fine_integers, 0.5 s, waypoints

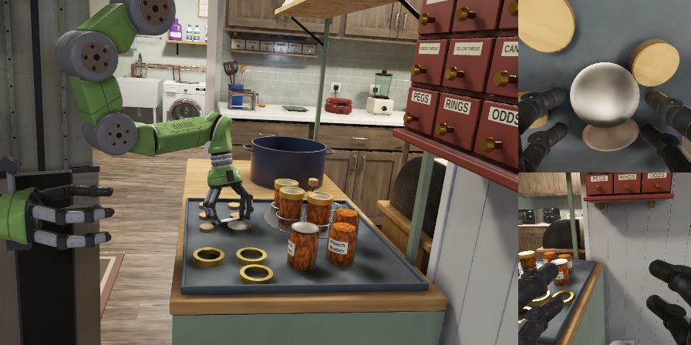R 443 34 230, 32 95 0, 95 -32 0, 81, tips 18 -49 147, 18 48 146, -18 48 146, -18 -49 147. L 116 464 33, 27 7 -96, 7 99 9, 71, tips 18 44 146, 18 -43 147, -18 -43 146, -18 43 147. Base. Camera 1091 -131 485, -79 55 -27, 56 83 7
44322,3386,22976,-14430,-10409,-14432,8092,1826,-4864,14656,1842,4828,14640,-1842,4833,14624,-1842,-4867,14668,11584,46351,3324,1253,28626,1164,7131,1812,4383,14607,1842,-4348,14676,-1842,-4349,14623,-1842,4337,14671,0,0,0

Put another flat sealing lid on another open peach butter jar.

44329,3380,22971,-14429,-10400,-14430,8115,1826,-4897,14661,1842,4857,14640,-1842,4803,14603,-1842,-4821,14670,12056,46369,3125,587,28471,1067,7166,1816,4397,14607,1842,-4453,14662,-1842,-4335,14624,-1842,4368,14672,9,-17,0
